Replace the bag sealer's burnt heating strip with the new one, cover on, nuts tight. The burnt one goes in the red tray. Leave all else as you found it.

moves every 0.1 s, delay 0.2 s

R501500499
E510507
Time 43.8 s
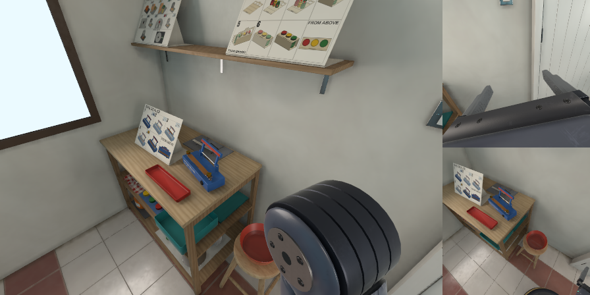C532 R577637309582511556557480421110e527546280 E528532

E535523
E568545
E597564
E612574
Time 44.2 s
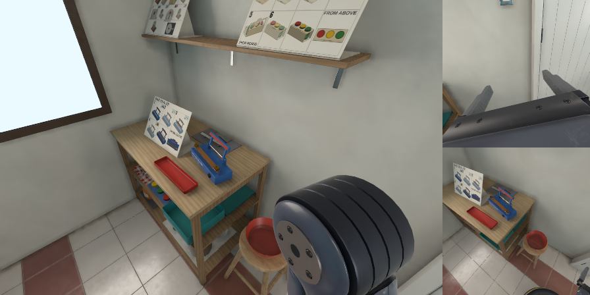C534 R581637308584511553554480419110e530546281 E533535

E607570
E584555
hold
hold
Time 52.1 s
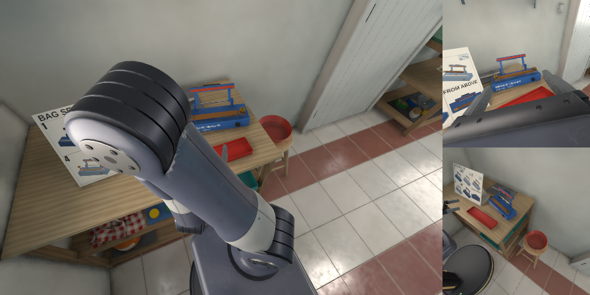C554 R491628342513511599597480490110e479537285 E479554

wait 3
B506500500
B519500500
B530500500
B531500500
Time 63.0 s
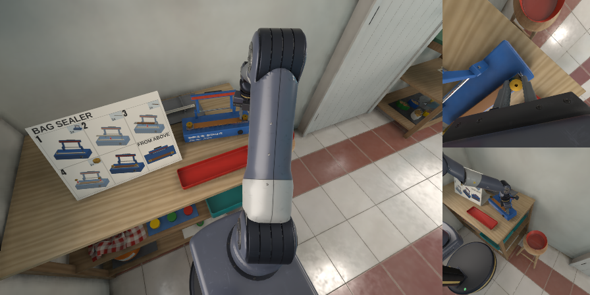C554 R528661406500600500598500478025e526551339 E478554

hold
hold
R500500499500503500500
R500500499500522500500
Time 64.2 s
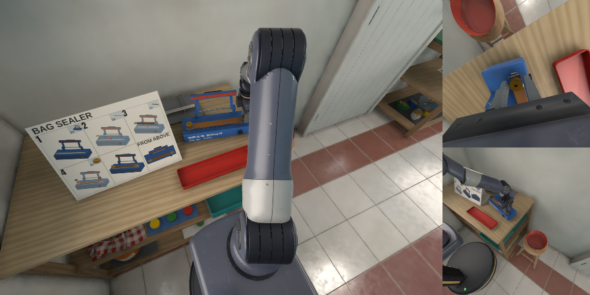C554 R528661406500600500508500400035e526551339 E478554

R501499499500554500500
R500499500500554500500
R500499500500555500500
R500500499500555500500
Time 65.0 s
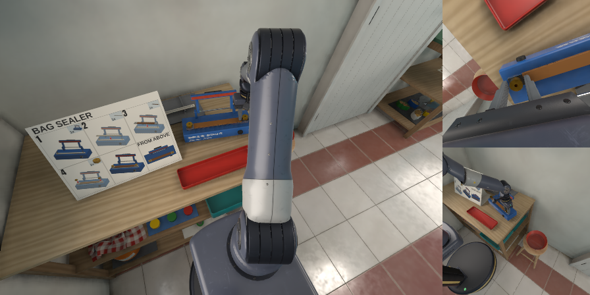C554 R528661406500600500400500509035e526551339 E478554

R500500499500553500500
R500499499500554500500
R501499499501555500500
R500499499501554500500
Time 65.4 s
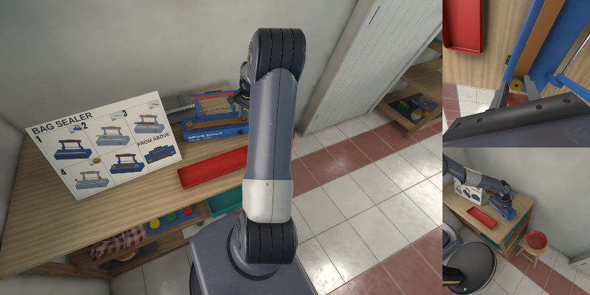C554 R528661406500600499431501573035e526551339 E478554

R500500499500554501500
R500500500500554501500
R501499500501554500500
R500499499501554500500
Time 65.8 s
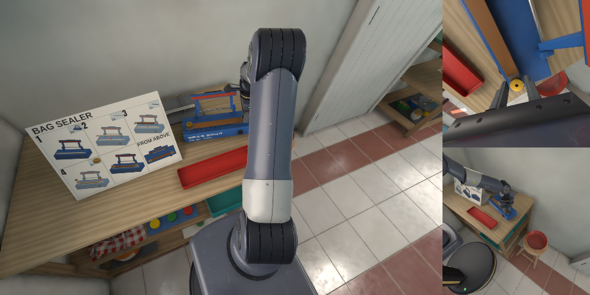C554 R528661406500600499507501600035e526551339 E478554

R500499499500554500500
R500499499500554500500
R500500499500551500500
R500500499500532500500
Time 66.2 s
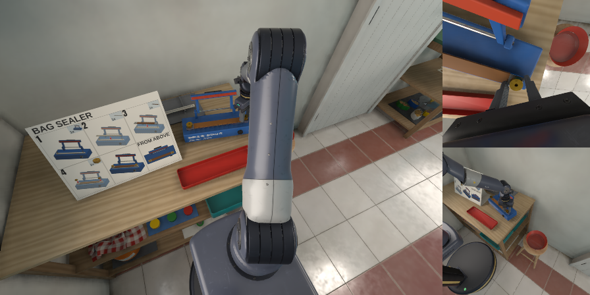C554 R528661406500600500577500564035e526551339 E478554

R501499499500512500500
hold
hold
R500500500501499500465
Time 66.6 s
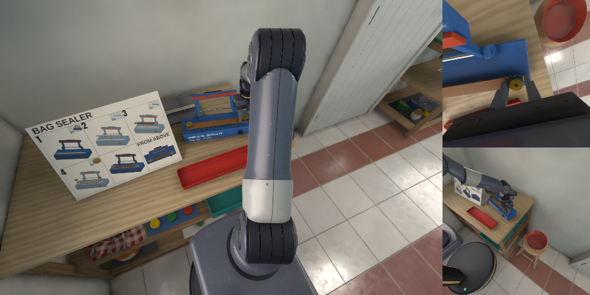C554 R528661406500600499596500529035e526551339 E478554

hold
R500499499
hold
R500499499500496500500
R500499499500477500500
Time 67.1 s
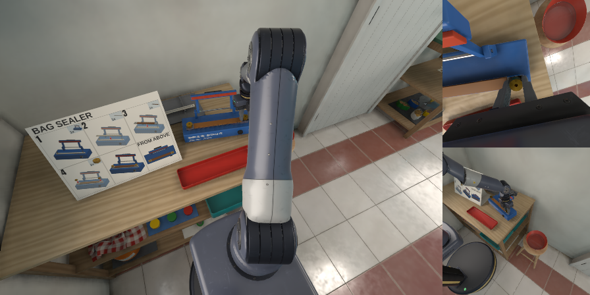C554 R528662406500600500595500530026e526551339 E478554

R500499499500457500500
R500499499500448500500
R500499499499447500500
R500499499499445499500
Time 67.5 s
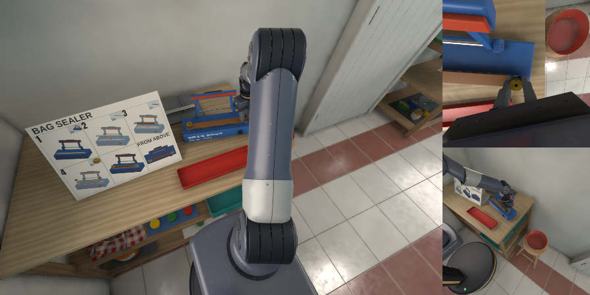C554 R528662406500600500580500560025e526551339 E478554

R500499499500445499500
R500499499500446500500
R500499499500447500500
R500499499500447500500
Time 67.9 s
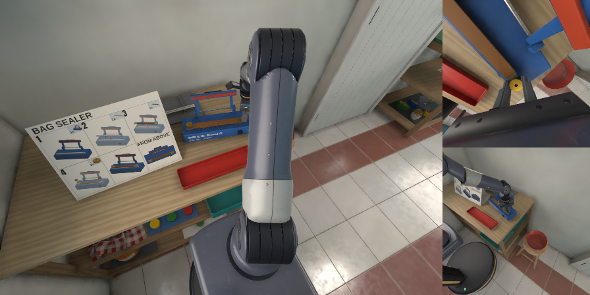C554 R528661406500600500510500599025e526551339 E478554

R500499499500446500500
R500499498500445499500
R500499498500446499500
R500499498499447499500
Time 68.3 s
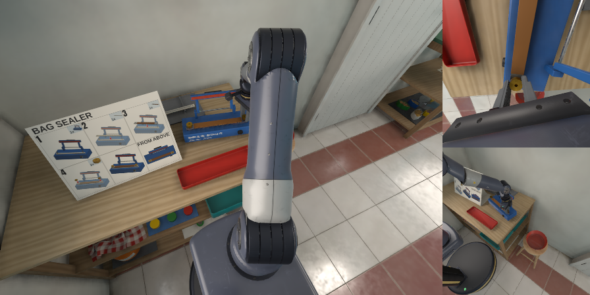C554 R528661406500600500435500576025e526551339 E478554

R500499498499446499500
R500499498500445499500
R501499498500445499500
R501499498499446499500
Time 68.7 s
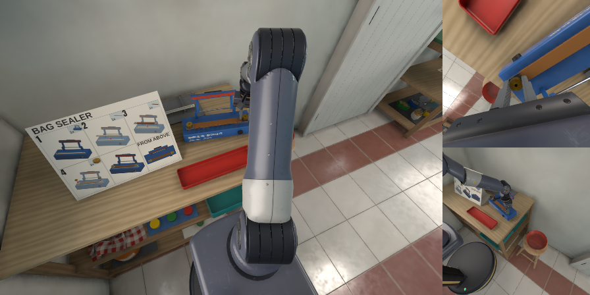C554 R528661406500600500400500504025e526551339 E478554

R501499498500446499500
R501499498500445499500
R501499498500446499500
R501499499500445499500
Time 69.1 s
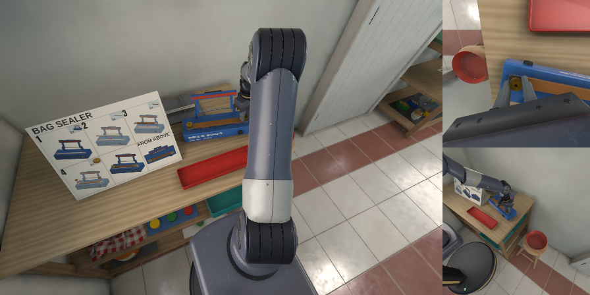C554 R528661406499600500430500429025e526551339 E478554

R501499499500447499500
R501499499500446499500
R501499499500445499500
R501499499500445499500
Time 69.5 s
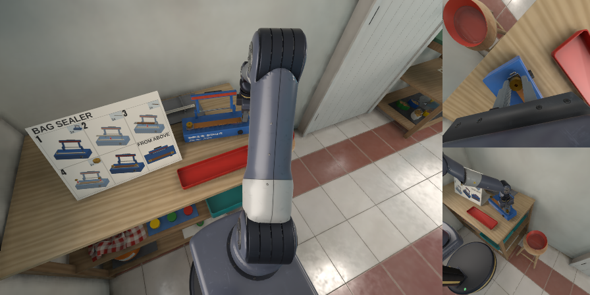C554 R527661406499600500503500400025e526551339 E478554

R501499499500447499500
R501499499500446499500
R501499499500450500500
R501499499500468500500
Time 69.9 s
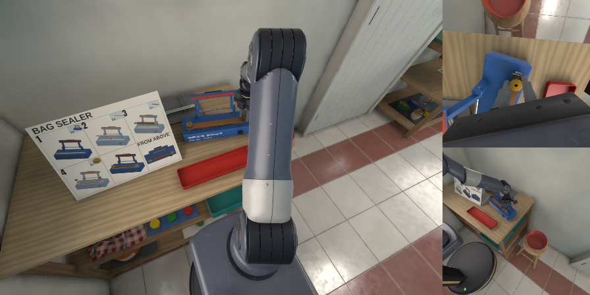C554 R528661406500600500576500435025e526551339 E478554

hold
R501499499500498500500
hold
hold
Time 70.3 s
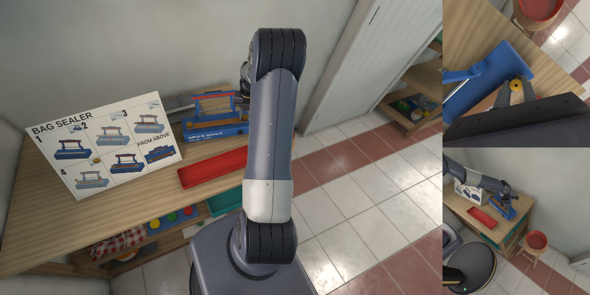C554 R528661406500600500597500477025e526551339 E478554

R501499499500500500515
R501499499500501500510
hold
hold
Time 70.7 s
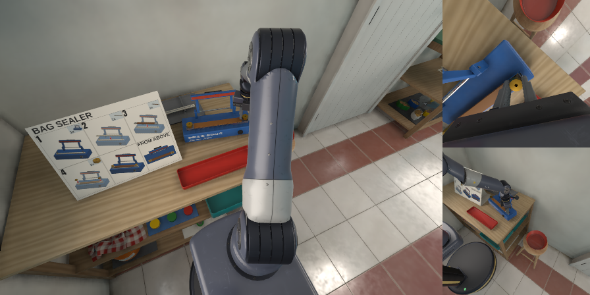C554 R528661406500600500598500478028e526551339 E478554

R500499499500503500500
R500499499501522500500
R500499500501543500500
R500499500500553500500
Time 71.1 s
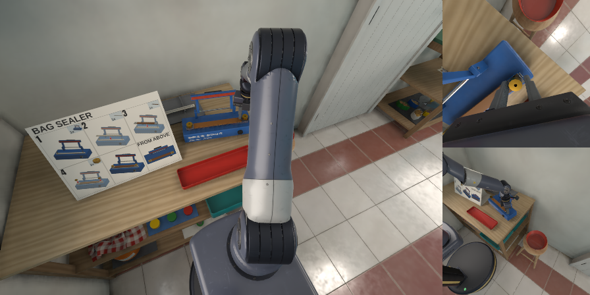C554 R528661406500600499597500476035e526551339 E478554

R500500499500555500500
R500500499500554500500
R500499499500554501500
R500499499500555501500
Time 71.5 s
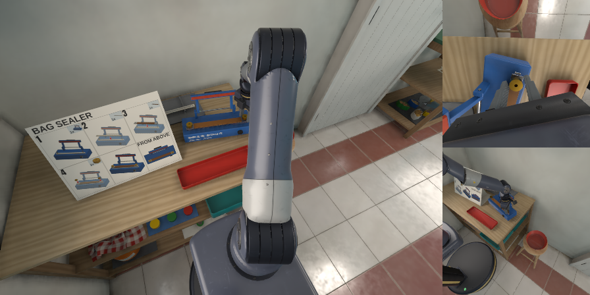C554 R528661406500600500557500418035e526550339 E478554

R500499499500555500500
R500499499500555500500
R500500499500554500500
R501500499500554500500
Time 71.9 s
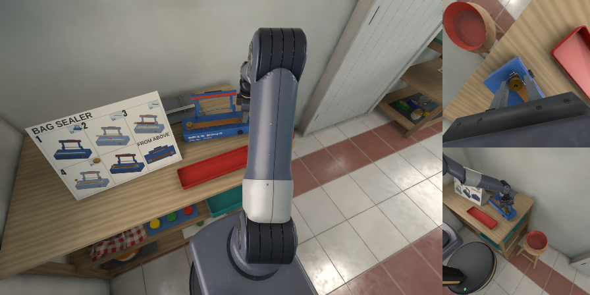C554 R528661406500600500478500403035e526550339 E478554

R500499500500553500500
R500499500501554500500
R500499499501555501500
R501499499500555501500
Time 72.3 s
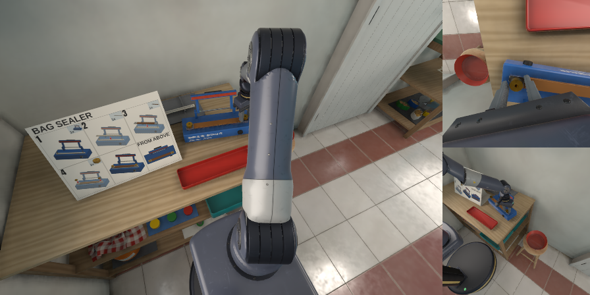C554 R528661406500600500409500458035e526551339 E478554

R501499499500555500500
R500500499500555500500
R500500499500554501500
R500499499500554501500
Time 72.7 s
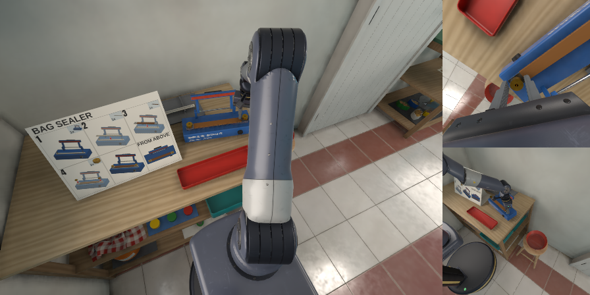C554 R528661406500600500405500530035e526551339 E478554

R500499499500555500500
R500499499501554500500
R500500500501553500500
R501499499500554500500
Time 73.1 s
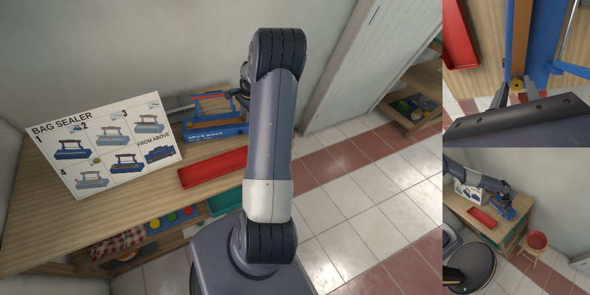C554 R528661406500600499466500594035e526550339 E478554

R501499499500555500500
R500499499500554500500
R500500499500554501500
R500500500501555501500
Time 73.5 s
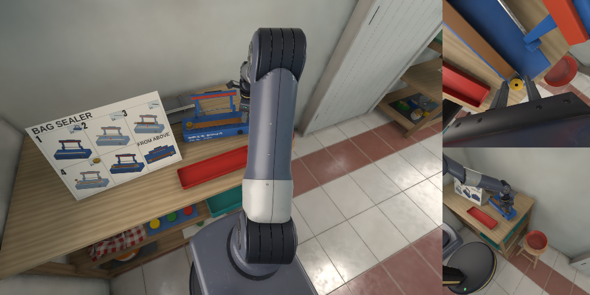C554 R528661406500600500537500593035e526550339 E478554

R500499500501550500500
R500499499500531500500
hold
hold
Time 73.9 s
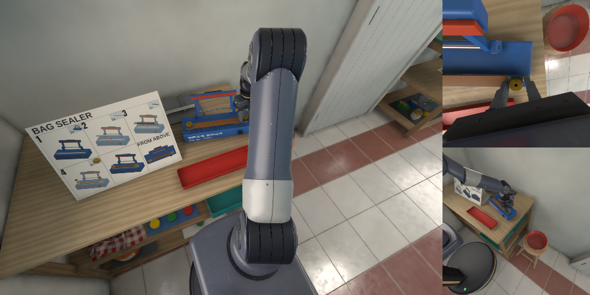C554 R528661406500600500592500538035e526550339 E478554

R500499499500500500500
hold
R500499499500500500465
hold
hold
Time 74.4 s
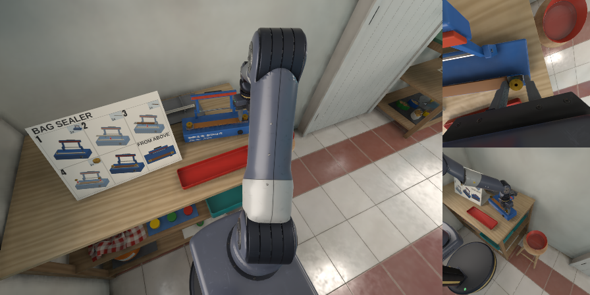C554 R528661406500600500596500530035e526550339 E478554

hold
R500499500500496500500
R500499500500477500500
R500499500500457500500
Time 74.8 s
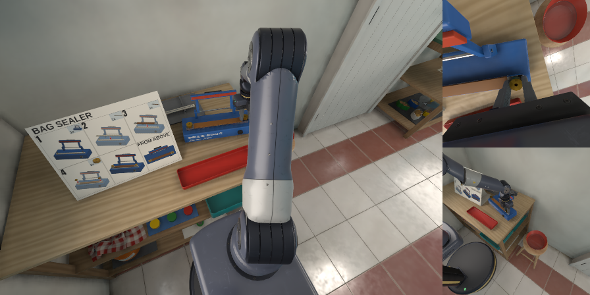C554 R528661406500600500595500530026e526551339 E478554

R500499500500448500500
R500499499500446500500
R500499499500445500500
R500499499500445499500
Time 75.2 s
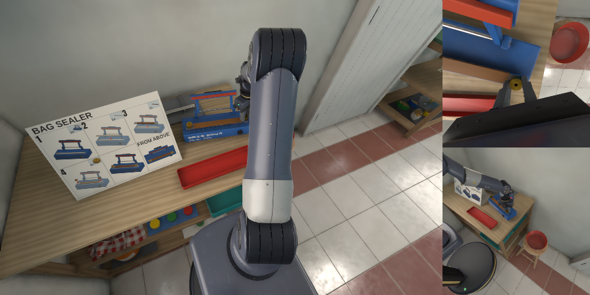C554 R528661406500600500567501574025e526551339 E478554

R500499499500445499500
R500499499500445500500
R500499498500445500500
R500499498500446500500
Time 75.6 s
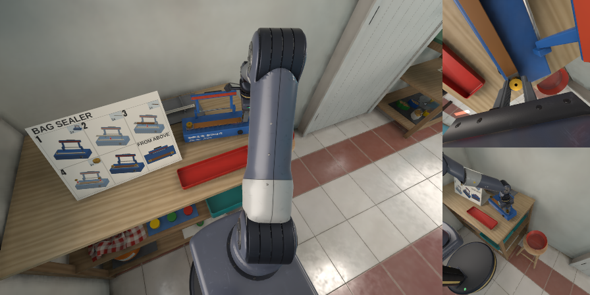C554 R528661406500600500481500598025e526551339 E478554

R500499498500446500500
R500499498500446500500
R500499498500445500500
R500499498500445499500
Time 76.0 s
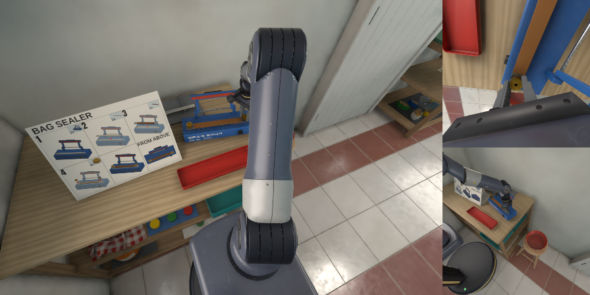C554 R528661406500600500421500561025e526550339 E478554

R500499498500446499500
R501499497500446499500
R501499497500446499500
R501499498499446499500
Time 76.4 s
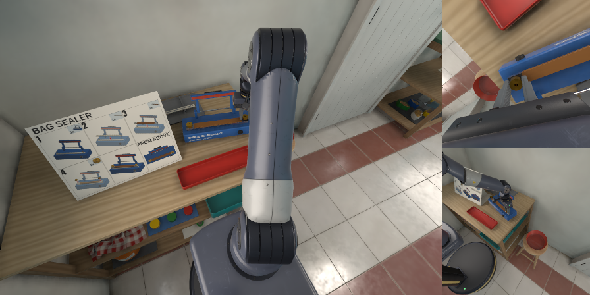C554 R527661406499600500402500483025e526550339 E478554

R501499498499446499500
R501499498500445499500
R502499498500446499500
R502499498500446499500
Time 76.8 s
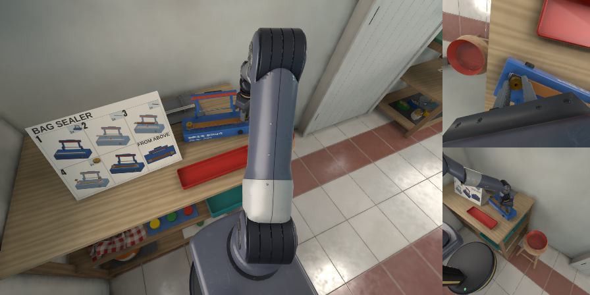C554 R527661406499600500454499411025e526551339 E478554

R502499498500446499500
R502499499500446499500
R502499499501446499500
R502499499501446499500
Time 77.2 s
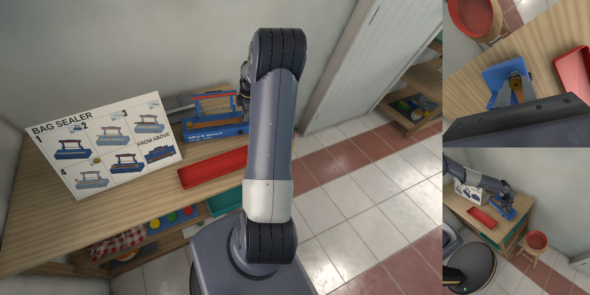C554 R527661406499600499525500403025e526551339 E478554

R502499499500446499500
R501499499500450499500
R501499499500468500500
hold
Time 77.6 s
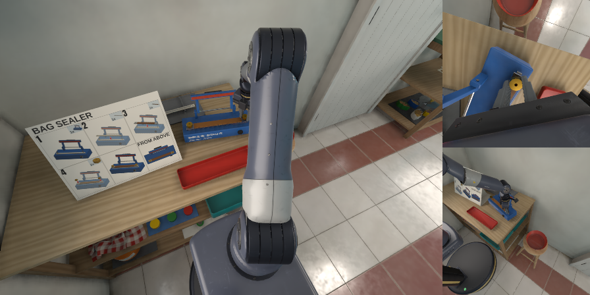C554 R528661406500600499588500452025e526550339 E478554

hold
hold
R501499500500500500514
R501499500500500500510
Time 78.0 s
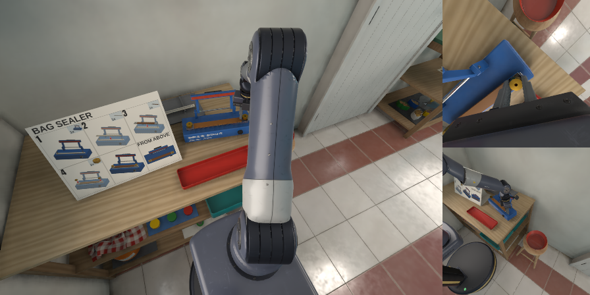C554 R528661406500600500598500478025e526550339 E478554

hold
R500500499
R500500499500512500500
R500500499500534500500
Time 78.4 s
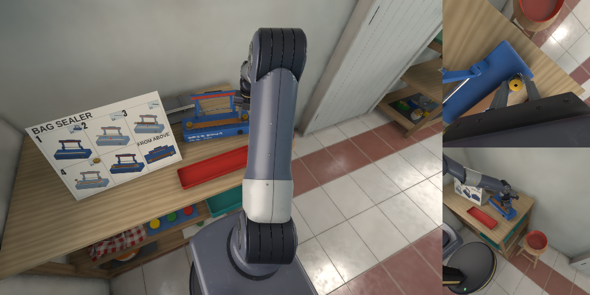C554 R528661406500600499598500478035e526550339 E478554

R500499499501549500500
R500499499501553500500
R500499499500554500500
R500499499500555500500
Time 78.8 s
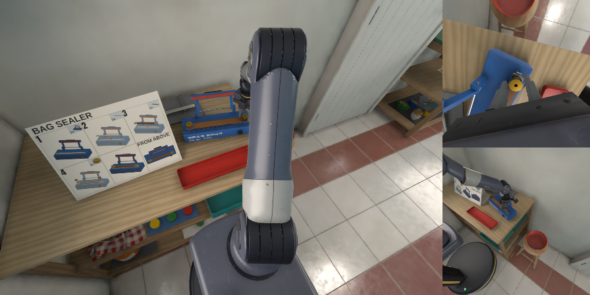C554 R528661406500600500573500431035e526550339 E478554

R500499499500555500500
R501499499500555501500
R501500500500553501500
R500500500500553500500
